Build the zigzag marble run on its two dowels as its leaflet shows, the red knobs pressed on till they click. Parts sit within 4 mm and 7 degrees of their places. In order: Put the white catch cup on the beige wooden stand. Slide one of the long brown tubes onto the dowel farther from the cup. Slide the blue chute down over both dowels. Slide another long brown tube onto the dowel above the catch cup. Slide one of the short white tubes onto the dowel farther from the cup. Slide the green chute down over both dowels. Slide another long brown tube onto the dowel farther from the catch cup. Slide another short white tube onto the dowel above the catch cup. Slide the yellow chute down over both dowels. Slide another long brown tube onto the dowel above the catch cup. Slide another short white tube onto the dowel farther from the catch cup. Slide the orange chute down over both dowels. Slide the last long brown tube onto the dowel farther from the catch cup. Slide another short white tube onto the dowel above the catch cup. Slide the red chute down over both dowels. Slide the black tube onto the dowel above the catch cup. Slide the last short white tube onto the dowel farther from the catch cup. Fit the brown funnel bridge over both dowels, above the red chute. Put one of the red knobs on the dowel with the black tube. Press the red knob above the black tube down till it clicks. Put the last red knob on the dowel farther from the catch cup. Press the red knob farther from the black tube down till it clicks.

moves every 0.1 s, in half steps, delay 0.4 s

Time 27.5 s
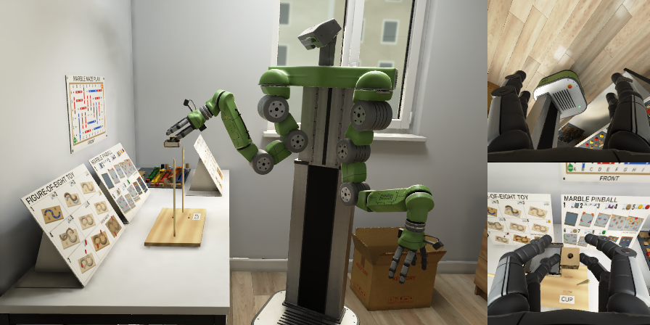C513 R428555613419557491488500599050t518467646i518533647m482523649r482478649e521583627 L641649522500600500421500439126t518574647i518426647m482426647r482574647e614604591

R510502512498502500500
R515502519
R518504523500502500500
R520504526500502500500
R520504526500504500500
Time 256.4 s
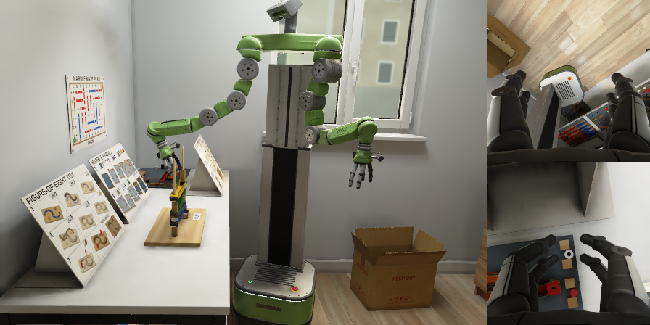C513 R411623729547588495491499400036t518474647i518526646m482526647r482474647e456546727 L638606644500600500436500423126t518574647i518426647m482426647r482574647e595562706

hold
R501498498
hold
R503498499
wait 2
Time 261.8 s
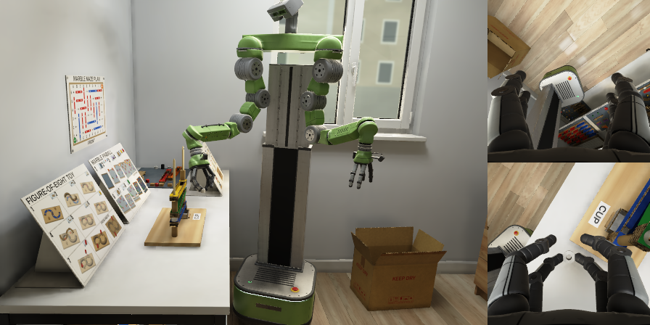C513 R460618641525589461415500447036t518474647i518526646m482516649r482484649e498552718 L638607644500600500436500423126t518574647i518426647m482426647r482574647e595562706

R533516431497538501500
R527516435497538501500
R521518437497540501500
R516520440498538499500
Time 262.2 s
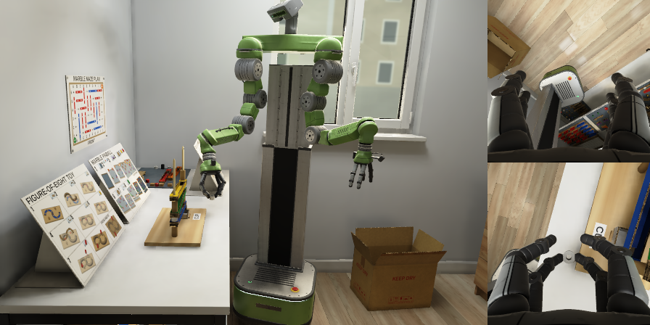C513 R470621623513589456404500472036t518474647i518526646m482516649r482484649e501554717 L638607644500600500436500423126t518574647i518426647m482426647r482574647e595563706

R510518444498538499500
R507518451497534501500
R506514464499526502500
R503508477499516502500
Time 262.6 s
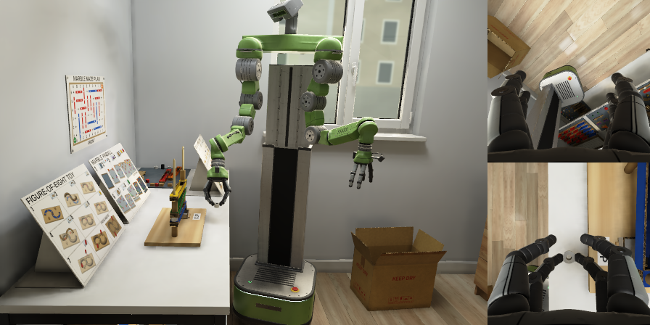C513 R475625610500588453400500499036t518474647i518526646m482516649r482484649e501554711 L638607644500600500436500423126t518574647i518426647m482426647r482574647e595563706

R501502492498508499500
R501500498498504499500
hold
hold
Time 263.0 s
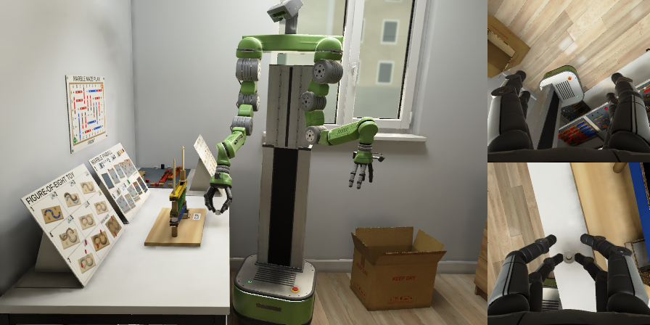C513 R476628600490588454402500521036t518474647i518526646m482516649r482484649e500554702 L638607644500600500436500423126t518574647i518426647m482426647r482574647e595563706

hold
hold
hold
R499500502
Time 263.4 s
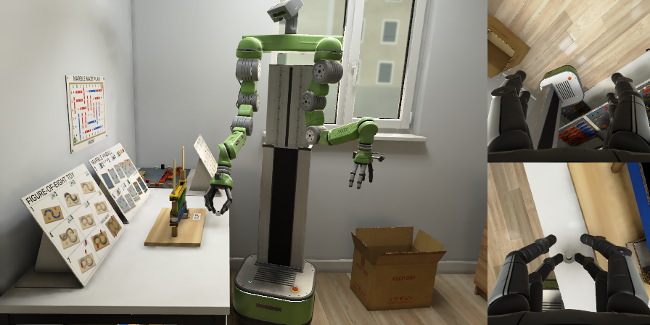C513 R476629599489588454403500523036t518474647i518526646m482516649r482484649e500554701 L638607644500600500436500423126t518574647i518426647m482426647r482574647e595563706

R498500504
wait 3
R499508502
R499518502
R499530502
R498536499
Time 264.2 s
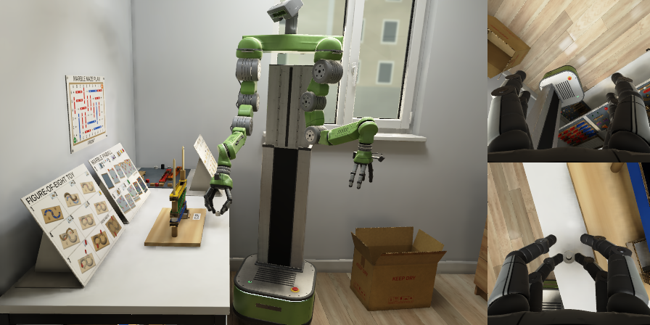C513 R476629600489588454403500523036t518474647i518526646m482516649r482484649e500554701 L638607644500600500436500423126t518574647i518426647m482426647r482574647e595563706

R499534502
R499526502
R501516503
R500508500
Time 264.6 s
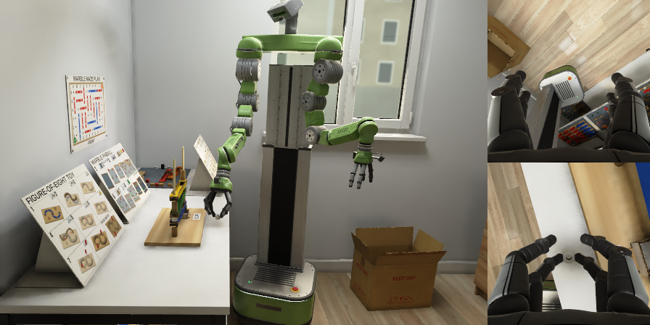C513 R476634599489588454403500523036t518474647i518526646m482516649r482484649e500554700 L638607644500600500436500423126t518574647i518426647m482426647r482574647e595563706

hold
hold
hold
Rm500511500r500489500
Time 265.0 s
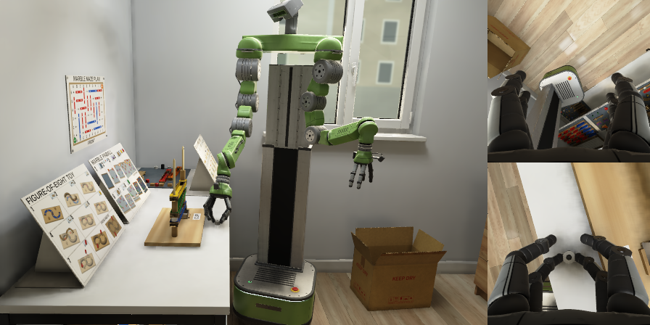C513 R476639599489588454403500523036t518474647i518526646m482516649r482484649e499555698 L638607644500600500436500423126t518574647i518426647m482426647r482574647e595563706

R501500503m500510499r500490499
Rm500510499
Rm500507499r500493499
R499498502m500502499r500498499
Rm500500499
Rr500501499
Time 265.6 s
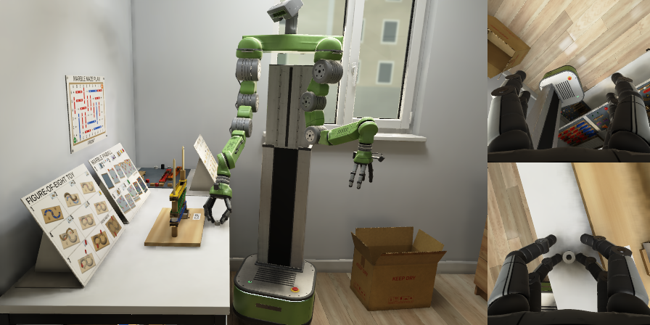C513 R476639599489588454403500523036t518474647i518526646m482522649r482478648e499555698 L638607644500600500436500423126t518574647i518426647m482426647r482574647e595563706

Rm500499499
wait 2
R499490502
R499482502
R502468501
R502458501497500501500
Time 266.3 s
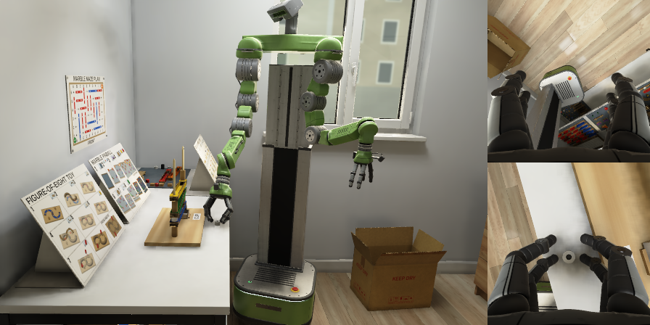C513 R476639599489588454403500523036t518474647i518526646m482526647r482474647e499555698 L638607644500600500436500423126t518574647i518426647m482426647r482574647e595563706

R501456503490496503500
R500464506483492504500
R500476506476490505500
R501484507470488505500
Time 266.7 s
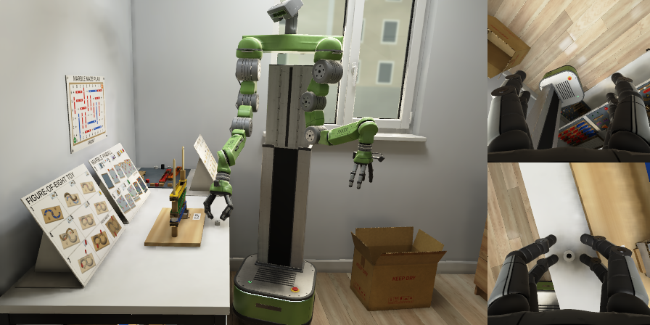C513 R476635599489588454403500523036t518474647i518526646m482526646r482474647e500555699 L638607644500600500436500423126t518574647i518426647m482426647r482574647e595563706

R503488510468486504500
R501488509468484504500
R501488509468486504500
R499488508469488502500
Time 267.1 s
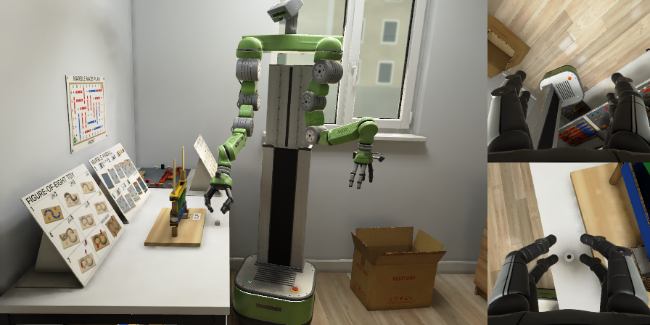C513 R476628600489581442402500518036t518474647i518526646m482526646r482474647e501556707 L638607644500600500436500423126t518574647i518426647m482426647r482574647e595563706

R500490506476490501500
R500494506485494500500
hold
R499500502496500500500
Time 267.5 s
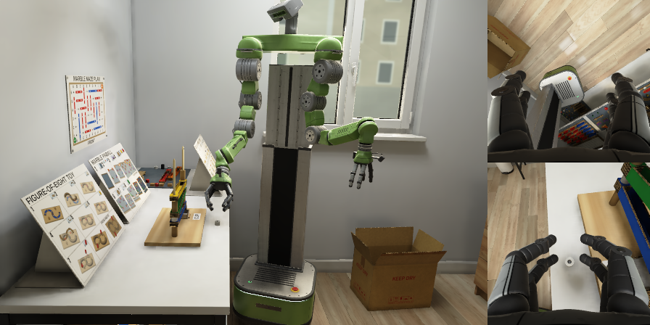C513 R476625601494565424400500507036t518474647i518526646m482526646r482474647e503559716 L638607644500600500436500423126t518574647i518426647m482426647r482574647e595563705

R500498500497500501500
hold
hold
hold
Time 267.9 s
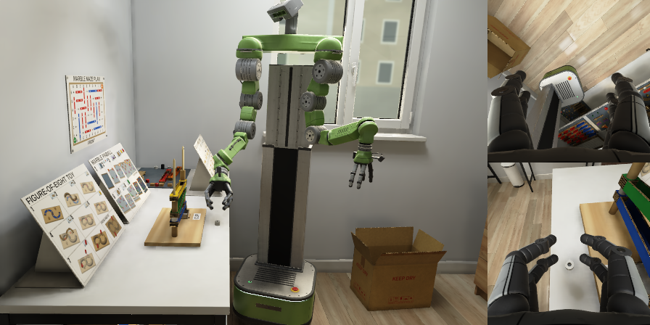C513 R476624601497558418400500504036t518474647i518526646m482526646r482474647e504561720 L638607644500600500436500423126t518574647i518426647m482426647r482574647e595563705

R499508502
R499518502
R499530502500498500500
R499540502
R499546502
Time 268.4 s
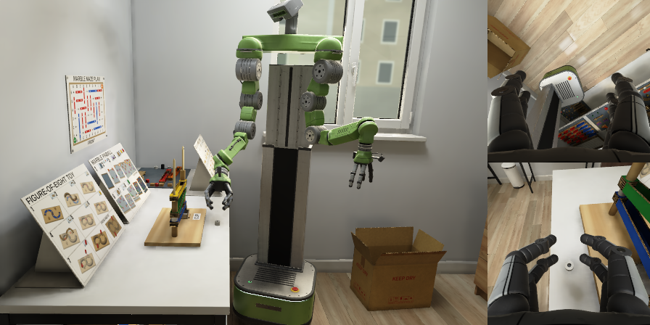C513 R476624601497557418400500504036t518474647i518526646m482526646r482474647e504561720 L638607644500600500436500423126t518574647i518426647m482426647r482574647e595563705

R499544502
R501536503
R501526503
R501516503
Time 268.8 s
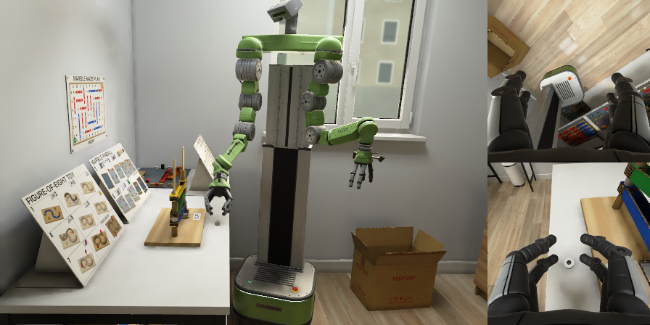C513 R476631601498557418400500503036t518474647i518526646m482526646r482474647e503563718 L638607644500600500436500423126t518574647i518426647m482426647r482574647e595563705

R499510502
hold
hold
hold
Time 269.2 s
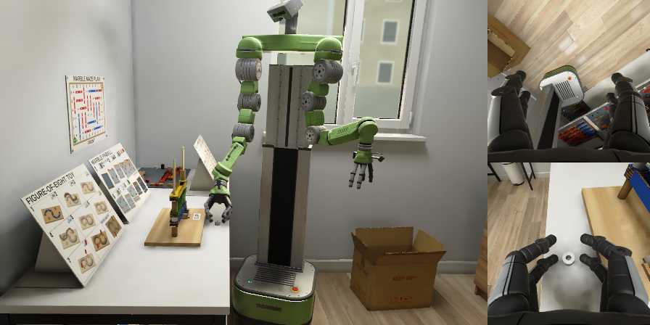C513 R476638601497557418400500503036t518474647i518526646m482526646r482474647e502564715 L638607644500600500436500423126t518574647i518426647m482426647r482574647e595563705

Rm500490501r500510501
hold
Rm500490500r500510500
Rm500492499r500509499
Rm500491498r500510498
Rm500487497r500513497
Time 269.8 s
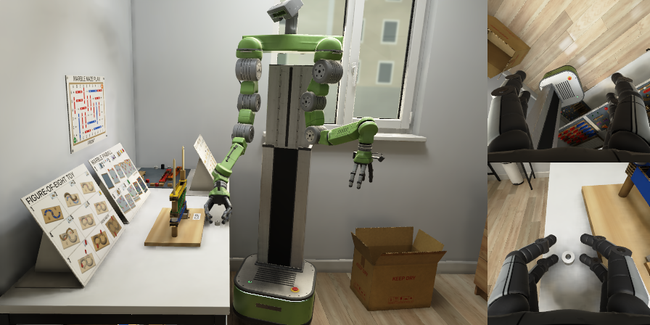C513 R476639601498557418400500503036t518474647i518526646m482524647r482475647e502565715 L638607644500600500436500423126t518574647i518426647m482426647r482574647e595563705

Rm500487497r500513497
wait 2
R502490501501500498500m500487496r500513496
R500476500
R496452494500502500500
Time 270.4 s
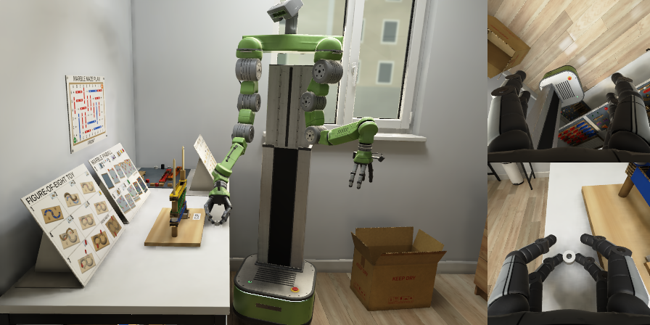C513 R476639601497557418400500503036t518474647i518526646m482516649r482484649e502565715 L638607644500600500436500423126t518574647i518426647m482426647r482574647e595563705

R490430487500506500500
R481410473500510500500
R473398461500512500500
R467392454500514500500
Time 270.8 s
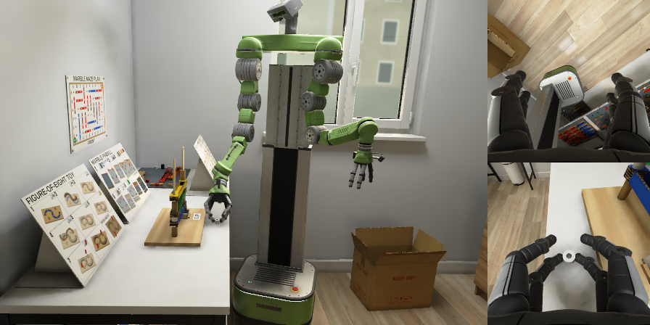C513 R476636601498558418400501503036t518474647i518526646m482516649r482484649e502564715 L638607644500600500436500423126t518574647i518426647m482426647r482574647e595563705

R464392455500514500500
R463390454500516500500
R461390454500516500500
R458388455500514500500
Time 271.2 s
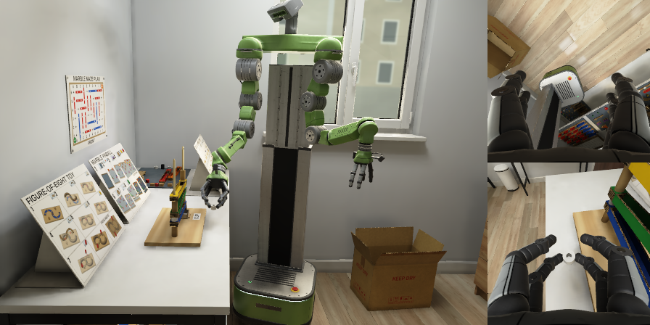C513 R471617594492558419401500510036t518474647i518526646m482516649r482484649e502559715 L638607644500600500436500423126t518574647i518426647m482426647r482574647e595563705

R457390457500512500500
R457390457500512500500
R455392456499512502500
R450396454499512502500
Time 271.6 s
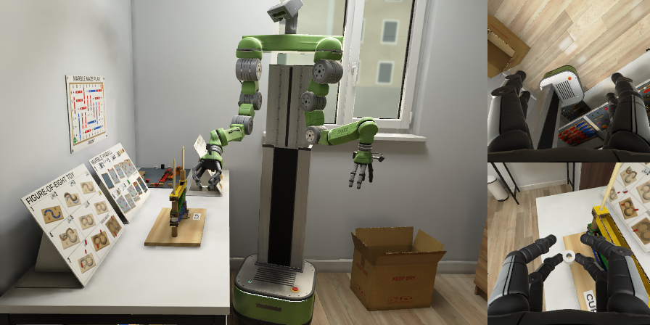C513 R463594584483558420402501521036t518474647i518526646m482516649r482484649e500553708 L638607644500600500436500423126t518574647i518426647m482426647r482574647e595563705

R446402452500512500500
R443422449500510500500
R444446447500510500500
R457474458500508500500
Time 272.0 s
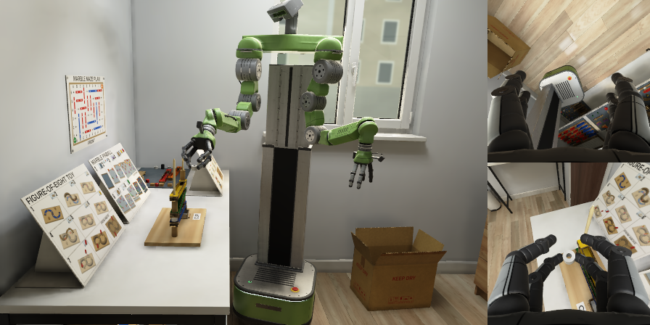C513 R453571575476557422404500529036t518474647i518526646m482516649r482484649e496546697 L638607644500600500436500423126t518574647i518426647m482426647r482574647e595563706

R472494473
R487504488
R494500498
R499498502
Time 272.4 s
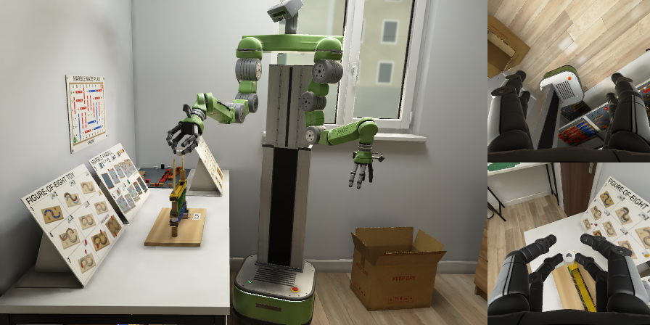C513 R441557563470558424407500537036t518474647i518526646m482516649r482484649e489536683 L638607644500600500436500423126t518574647i518426647m482426647r482574647e595563706

hold
hold
R502500501500502500500
hold
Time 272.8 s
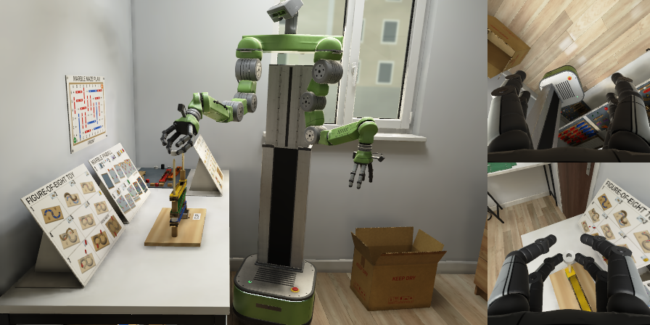C513 R438557560470558424407500537036t518474647i518526646m482516649r482484649e487534678 L638607644500600500436500423126t518574647i518426647m482426647r482574647e595563706

hold
hold
hold
hold
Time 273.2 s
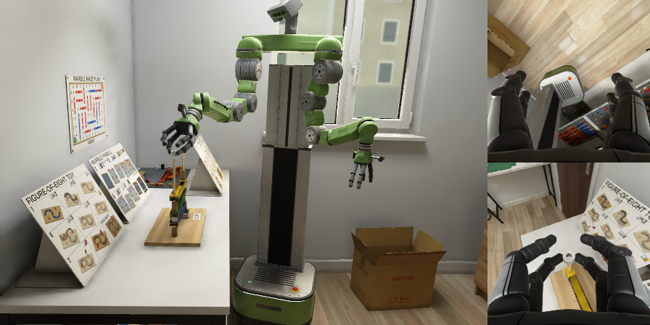C513 R438557560469558424408500538036t518474647i518526646m482516649r482484649e487534678 L638607644500600500436500423126t518574647i518426647m482426647r482574647e595563706

R500498504
hold
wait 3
R501502503
R501506503
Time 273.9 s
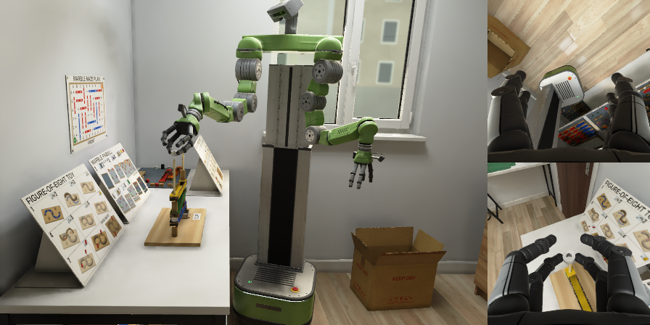C513 R438558561469558424408500538036t518474647i518526646m482516649r482484649e487534679 L638607644500600500436500423126t518574647i518426647m482426647r482574647e595563706

R501510503
R499510502
R499510502
R501510503
R501510503
R501508503
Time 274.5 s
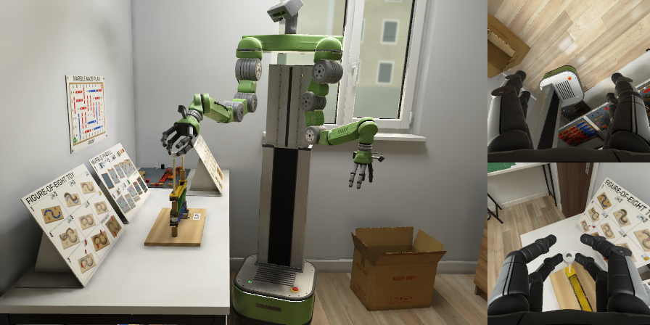C513 R439559561469558424408500538036t518474647i518526646m482516649r482484649e487534679 L638607644500600500436500423126t518574647i518426647m482426647r482574647e595563706

R499506502
R501506503
hold
hold
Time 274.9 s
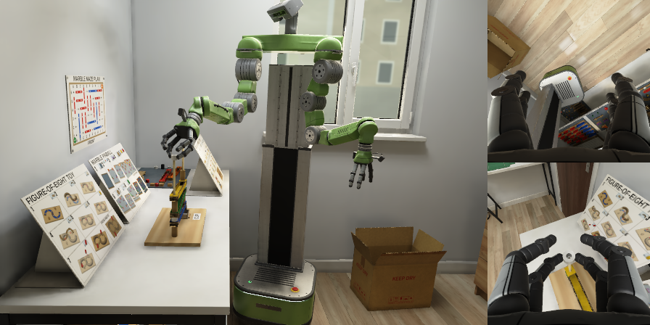C513 R439562561469558424408500538036t518474647i518526646m482516649r482484649e487535679 L638607644500600500436500423126t518574647i518426647m482426647r482574647e595563706

hold
R499512502
R499530502
R499558502
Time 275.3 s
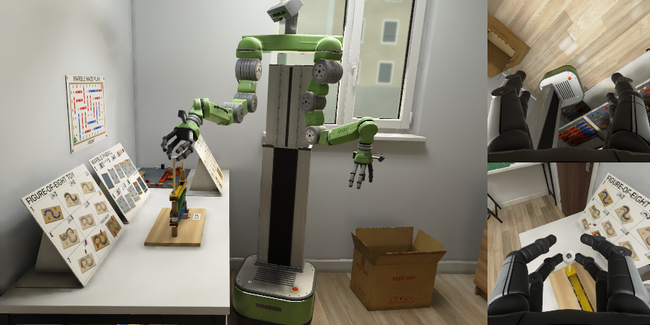C513 R439563561469558424408500538036t518474647i518526646m482516649r482484649e487536679 L638607644500600500436500423126t518574647i518426647m482426647r482574647e595563706

R501578503
R500594504
R500592504
R500578504
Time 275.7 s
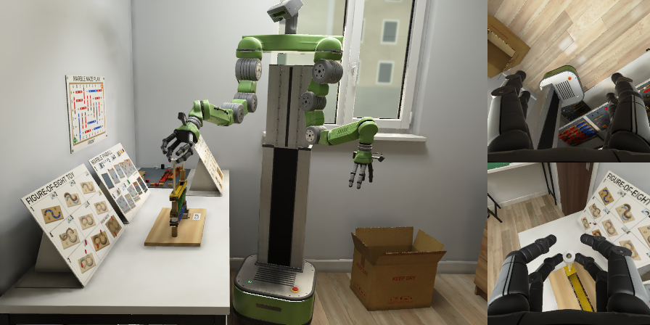C513 R438566560469558424408500538036t518474647i518526646m482516649r482484649e487537679 L638607644500600500436500423126t518574647i518426647m482426647r482574647e595563706

R501560503499498502500
R501538503
R501516503500500500500
R501504503
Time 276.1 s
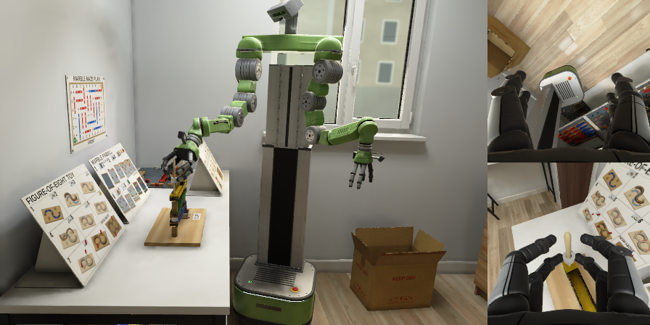C513 R438584561469558425408500538036t518474647i518526646m482516649r482484649e487541679 L638607644500600500436500423126t518574647i518426647m482426647r482574647e595563706

hold
hold
hold
Rm500511500r500489500
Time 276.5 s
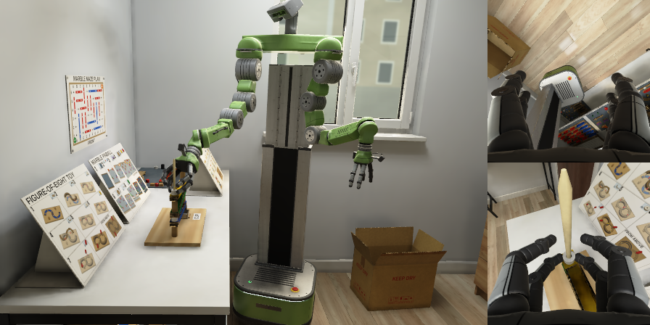C513 R438594561469558424407500538036t518474647i518526646m482516649r482484649e487543678 L638607644500600500436500423126t518574647i518426647m482426647r482574647e595563706

Rm500510499r500490499
hold
Rm500507499r500493499
Rm500502499r500498499
hold
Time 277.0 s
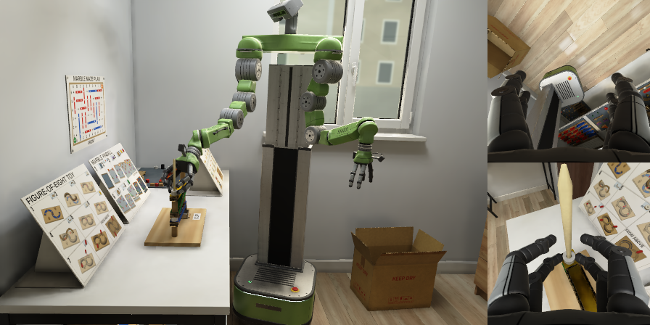C513 R438594561469558424407500538036t518474647i518526646m482519649r482481649e487543678 L638607644500600500436500423126t518574647i518426647m482426647r482574647e595563706

Rr500501499
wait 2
R503496508t500501500i500499501m500498500r500501500
R506494518i500499500
R510490532
R513484547502500501500
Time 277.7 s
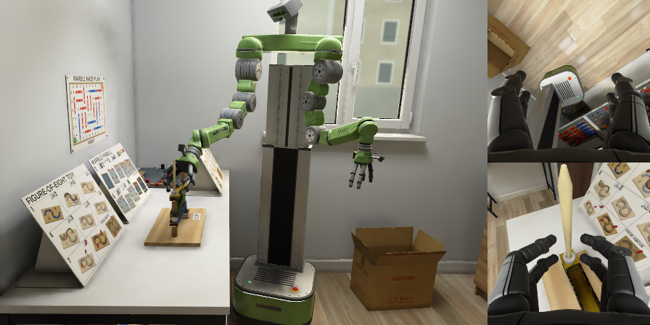C513 R438594561469558424407500538036t518474647i518526646m482527647r482474647e487543678 L638607644500600500436500423126t518574647i518426647m482426647r482574647e595563706

R500482558508500497500
R480482563514500493500
R454488565523500490500e481494516 Le501498498
R431498569531498489500e464480498
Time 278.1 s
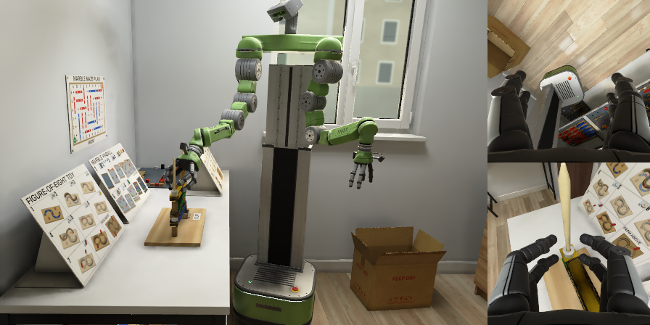C513 R440593565469558425407500538034t518475647i518525647m482525647r482475647e488544682 L638607644500600500436500423126t518574647i518426647m482426647r482574647e595563706

R420502573534498486500e454470490
R424504581535498484500 Le501502498
R429506590537498485500
R433504596537496485500
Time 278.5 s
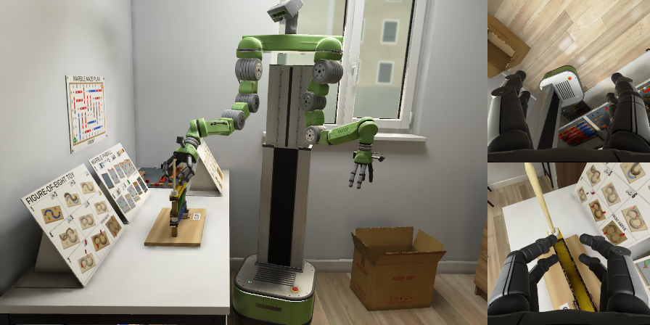C513 R434590579472568432407500538034t518475647i518525646m482525647r482475647e488545689 L638607644500600500436500423126t518574647i518426647m482426647r482574647e595563706

R440506605536496487500
R446510612534494486500
R452514617533494488500
R458514619531494489500
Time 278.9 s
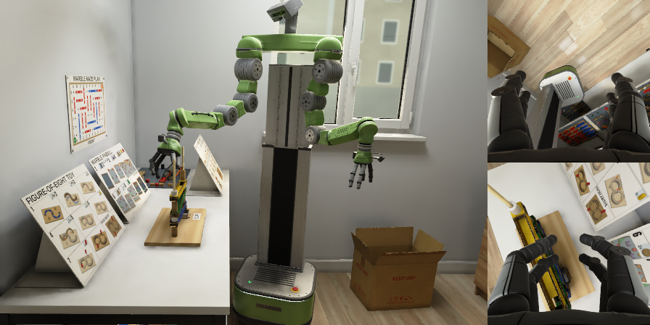C513 R419592596482585451407500536034t518475647i518525646m482525647r482475647e479540688 L638607644500600500436500423126t518574647i518426647m482426647r482574647e595563706

R467516623528494490500
R473516623525494491500
R480516623523492492500
R485518626523492492500
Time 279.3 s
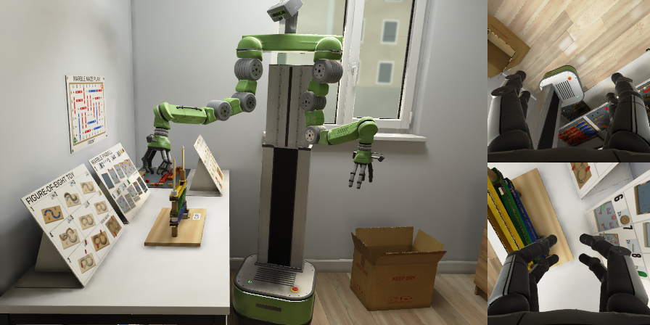C513 R408595620491595471405501532034t518475647i518525646m482525647r482475647e470534690 L638607644500600500436500423126t518574647i518426647m482426647r482574647e595563706

R489520627520494493500
R491520628518494494500
R495520628515494495500
R498518627514492497500
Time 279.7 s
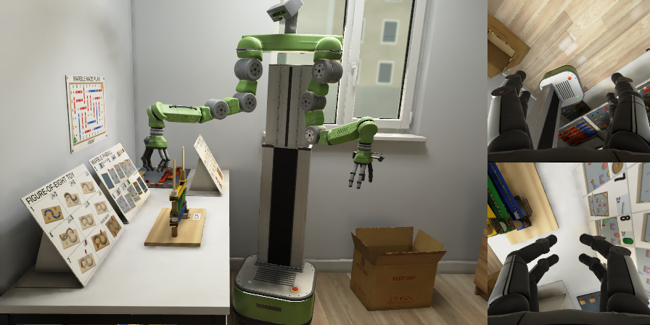C513 R402599646499599487404502527034t518475647i518525646m482525647r482475647e467534697 L638607644500600500436500423126t518574647i518426647m482426647r482574647e595563706

R500518627512492496500e515522543 Le500498500
R500520627510494497500
R500520627508494497500
R501518628507494499500
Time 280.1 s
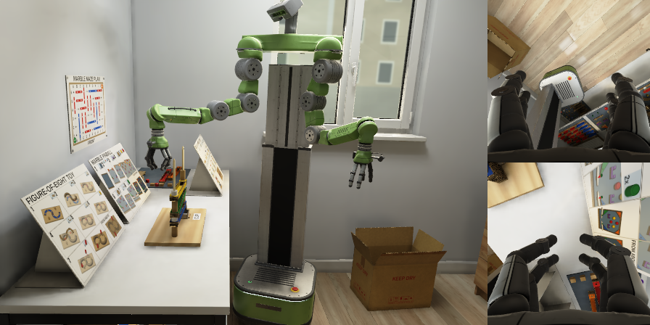C513 R401603673503600498403503523034t518475647i518525646m482525647r482475647e468536706 L638607644500600500436500423126t518574647i518426647m482426647r482574647e595563706

R502518626507494499500
R502518626504494500500
R502518626503494499500
R501518628
